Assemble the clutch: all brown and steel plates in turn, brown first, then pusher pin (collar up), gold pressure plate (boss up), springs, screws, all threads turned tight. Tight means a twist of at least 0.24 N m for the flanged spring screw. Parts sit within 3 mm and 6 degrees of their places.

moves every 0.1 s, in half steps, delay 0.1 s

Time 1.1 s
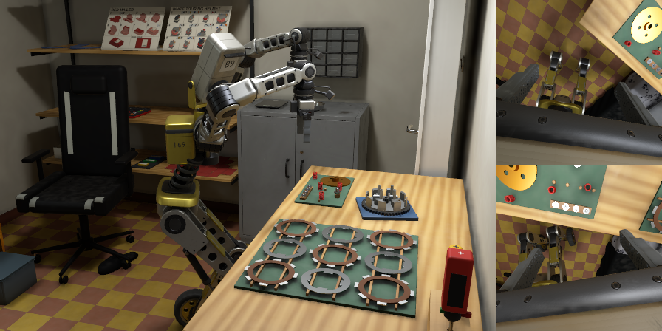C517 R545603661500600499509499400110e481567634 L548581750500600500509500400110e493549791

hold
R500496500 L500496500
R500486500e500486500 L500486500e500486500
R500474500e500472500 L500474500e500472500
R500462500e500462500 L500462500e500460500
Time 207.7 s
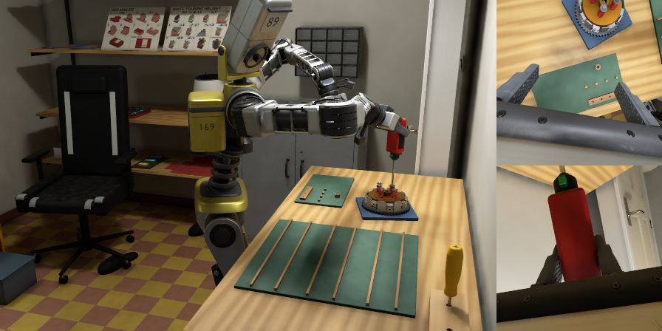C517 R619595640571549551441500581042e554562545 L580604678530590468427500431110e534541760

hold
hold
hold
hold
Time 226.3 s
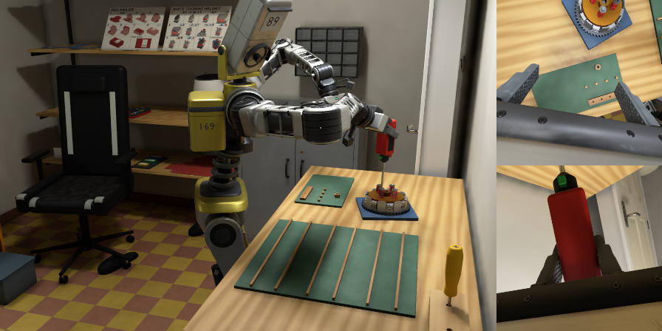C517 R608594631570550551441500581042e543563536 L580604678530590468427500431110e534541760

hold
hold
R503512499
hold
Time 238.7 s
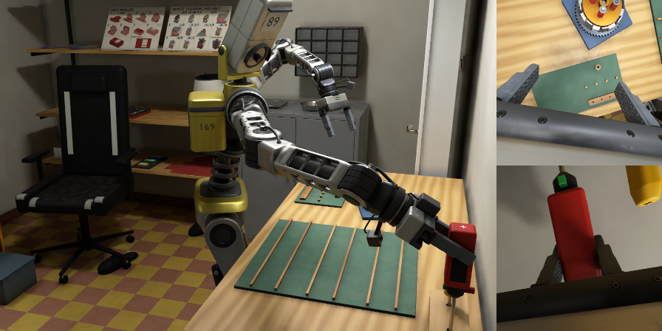C517 R596602448583548471533500595042e509574523 L580604678530590468427500431110e534541760

R500546500
R500534500
R500520500
R500508500
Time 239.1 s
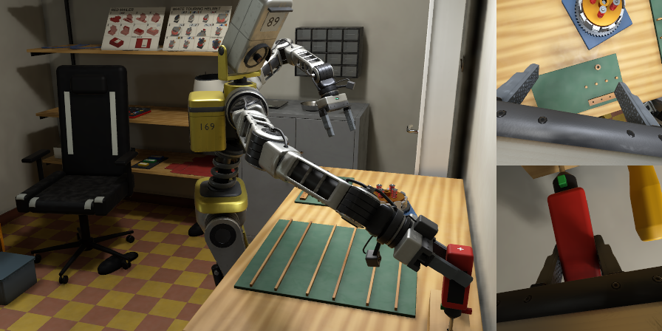C517 R596612448583548471532500595042e511574523 L580604678530590468427500431110e534541760

hold
hold
hold
hold
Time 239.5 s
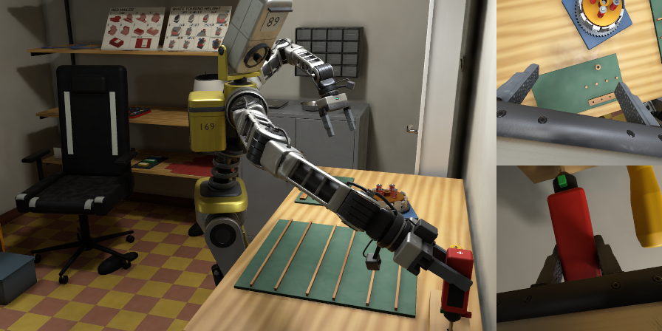C517 R596613448583548471532500595042e512574523 L580604678530590468427500431110e534541760

R498500499
hold
hold
hold
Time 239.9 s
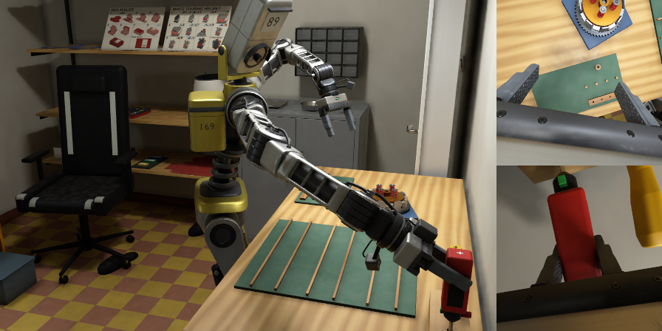C517 R596613448583548471532500595042e512574523 L580604678530590468427500431110e534541760

R498502499500500500522
hold
R500500500
hold
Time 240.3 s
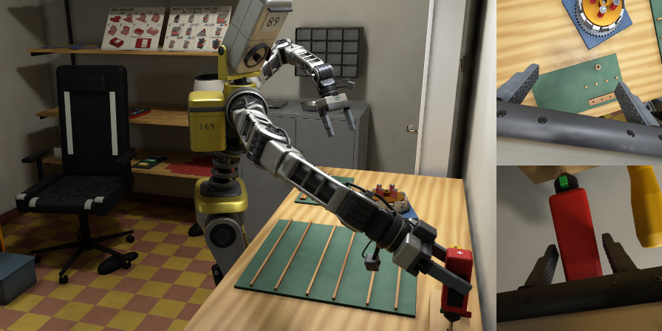C517 R596614448583548471532500595064e512574523 L580604678530590468427500431110e534541760

hold
hold
R494498503
R482492508
R465482512
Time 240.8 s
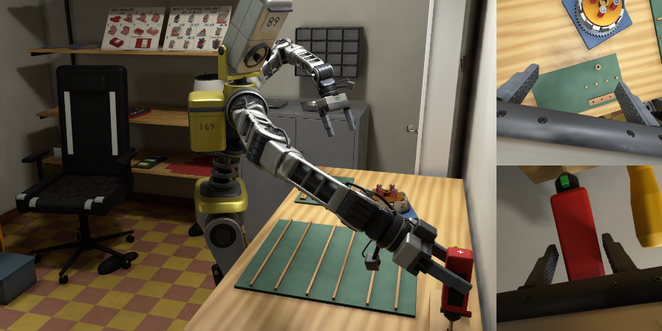C517 R596613448583548471532500595064e511574523 L580604678530590468427500431110e534541760

R452472516e420508498
R441466519e417496501
R436462523e415492507
R440462537501498505500e417484512
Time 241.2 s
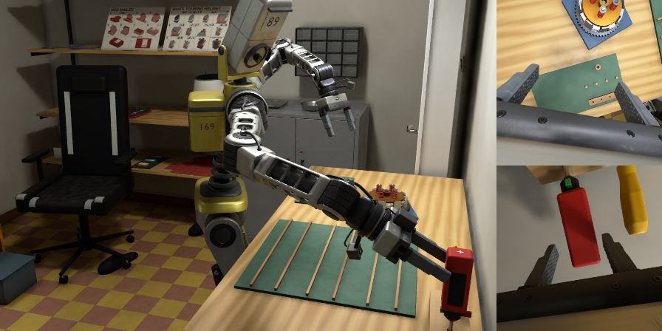C517 R586608451583548471533500594064e495576523 L580604678530590468427500431110e534541760

R446464562505498512500e418466518 Le501500498
R458468577508500518500e428450521
R468474583509500521500e444446521
R481482574507498520500
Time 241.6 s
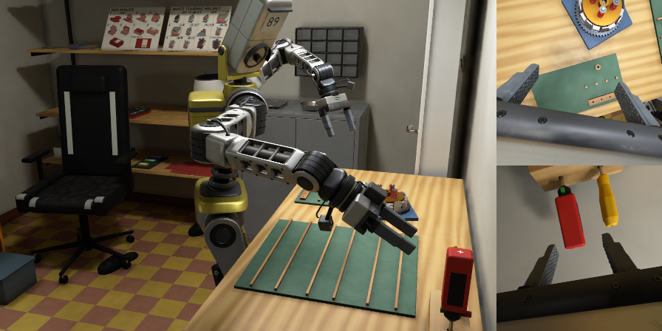C517 R574600463579555472533501594064e478569526 L580604678530590468427500431110e534541760

R487490555505498515500
R493496533504500509500
R497498514
hold
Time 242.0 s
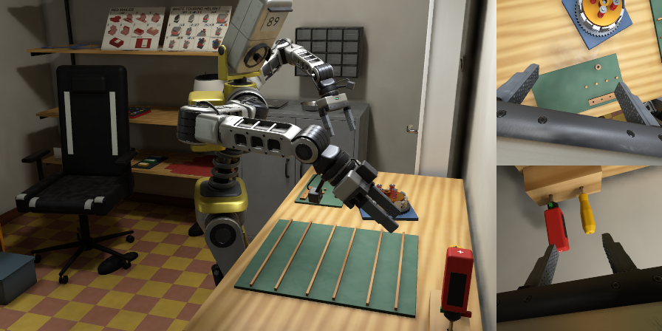C517 R571597475572564474533501595064e472561529 L580604678530590468427500431110e534541760

hold
hold
hold
hold
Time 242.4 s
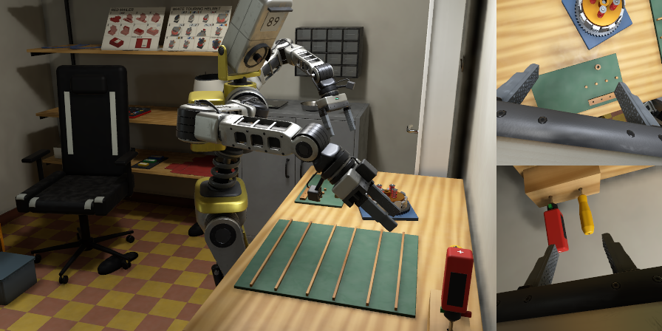C517 R571597475572565475533501595064e472561529 L580604678530590468427500431110e534541760

hold
hold
hold
hold
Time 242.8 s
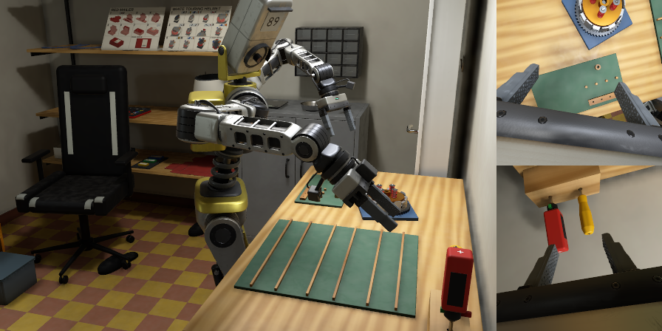C517 R571597475572565475533501595064e472561529 L580604678530590468427500431110e534541760

done
